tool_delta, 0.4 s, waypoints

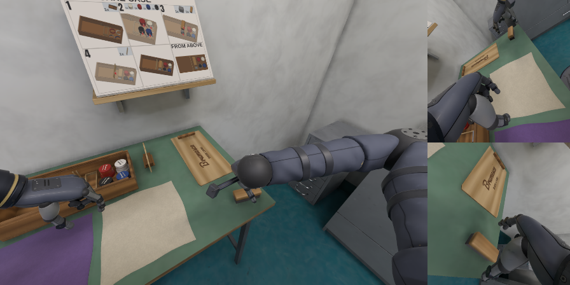R 106 441 353, 33 94 10, -28 0 96, 96, tips 15 -12 123, 24 106 124, 6 106 125, -10 40 66, -22 39 60. L -310 375 207, 0 100 0, -75 0 -66, 31, tips 15 -15 124, 15 -78 125, 6 -44 74, -9 -41 66, -21 -39 59. Base. Head -11 37. Camera 1319, 0 60 80, 100 0 0

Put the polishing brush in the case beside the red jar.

R502500505500500500480t500517501i500484501m500487500r500500500l501500499 L500500500500500500501t500500500i500501500m500500500l500500500 B500500500
